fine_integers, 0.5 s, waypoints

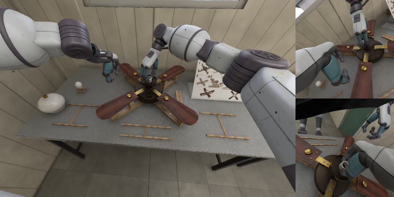R 774 94 196, -1 1 -100, -78 63 1, 26, tips 22 36 153, 33 82 154, 8 84 154. L 639 264 274, 0 0 -100, -100 3 0, 16, tips 24 -32 133, 26 -83 135, 9 -54 93. Base. Camera 217 14 620, 66 11 -75, 16 -99 0
77434,9444,19649,13472,-28343,-115,2642,2176,3599,15268,3342,8197,15437,849,8364,15449,63947,26353,27435,-21900,22476,-1,1601,2444,-3247,13327,2609,-8337,13485,885,-5437,9283,0,0,0

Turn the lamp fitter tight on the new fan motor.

77226,9443,19632,1037,-31447,-158,1173,2371,6107,14465,3142,6797,15037,849,6864,14849,63963,26261,27446,-21893,22472,18,1587,2447,-3235,13325,2581,-8259,13499,886,-5438,9294,-9,-8,0
